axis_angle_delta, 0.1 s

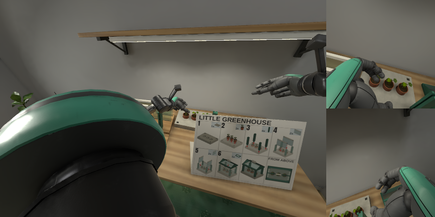R 588 226 368, -12 73 -67, 99 15 -1, 35, tips 15 22 124, 24 72 125, 6 72 125, -10 40 66, -21 39 59. L 427 456 202, 70 -33 -63, -39 -92 4, 50, tips 15 -14 124, 24 -79 125, 6 -79 125, -10 -41 65, -22 -40 58. Base. Head 60 35. Camera 64 76 586, 39 70 -60, 86 -51 -4

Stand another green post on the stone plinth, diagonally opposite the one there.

right position: 0.0 0.0 0.0; rotation: -0.49 -0.42 -0.76 0.1; gripper: 3.5; thumb: 0.0 0.0 0.0; index: 0.0 0.0 0.0; middle: 0.0 0.0 0.0; ring: 0.0 0.0 0.0; little: 0.0 0.0 -0.1
left position: -4.2 2.7 0.4; rotation: 0.01 0.12 0.99 9.6; thumb: 0.0 -0.1 0.0; index: 0.0 0.0 0.0; middle: 0.0 0.0 0.0; ring: 0.0 0.1 0.1; little: 0.0 0.0 0.2
base: 0.0 0.0 0.0
head: -0.1 0.0
